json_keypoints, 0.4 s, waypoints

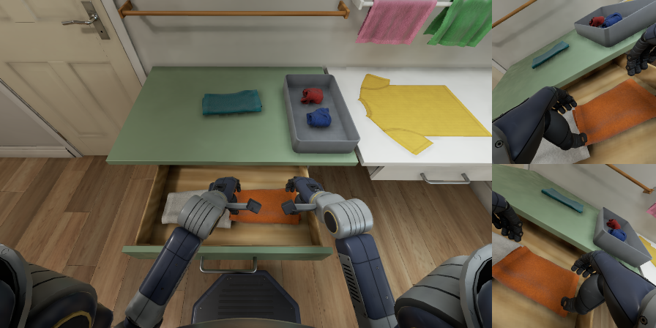R 368 -139 808, 7 20 -98, 100 0 7, 56, tips 15 11 124, 21 83 125, 4 83 125, -12 83 121, -27 85 109. L 370 30 804, 5 -21 -98, -100 0 -6, 57, tips 15 -11 125, 21 -83 125, 4 -83 125, -13 -83 122, -27 -85 109. Base. Head 0 55. Camera 104 0 1381, 57 0 -82, 0 -100 0
{"right": {"points": [360.2, -163.4, 925.5, 330.2, -139.2, 805.6, 406.5, -139.4, 810.9], "thumb": [15.2, 11.1, 124.4], "index": [20.9, 82.5, 125.3], "middle": [4.1, 82.7, 125.2], "ring": [-12.5, 83.1, 121.4], "little": [-27.2, 85.0, 109.2]}, "left": {"points": [363.6, 55.8, 920.8, 331.6, 30.5, 801.6, 408.3, 30.2, 805.8], "thumb": [15.3, -11.0, 124.7], "index": [21.5, -82.6, 125.3], "middle": [4.3, -82.9, 125.3], "ring": [-12.9, -82.7, 121.6], "little": [-27.3, -85.4, 109.4]}, "base": [0.0, 0.0, 0.000], "head": [0.000, 0.961]}

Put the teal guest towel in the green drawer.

{"right": {"points": [358.6, -163.6, 925.7, 328.7, -139.4, 805.8, 404.9, -139.6, 811.1], "thumb": [15.4, 11.5, 124.3], "index": [20.8, 82.4, 125.3], "middle": [4.1, 82.9, 125.2], "ring": [-12.5, 83.3, 121.4], "little": [-27.5, 84.9, 109.2]}, "left": {"points": [363.5, 55.7, 921.2, 330.4, 30.3, 802.4, 406.8, 30.1, 805.7], "thumb": [15.0, -11.5, 124.7], "index": [21.4, -82.0, 125.3], "middle": [3.9, -81.8, 125.3], "ring": [-12.9, -82.9, 121.6], "little": [-27.3, -85.2, 109.4]}, "base": [4.8, 1.2, 0.000]}
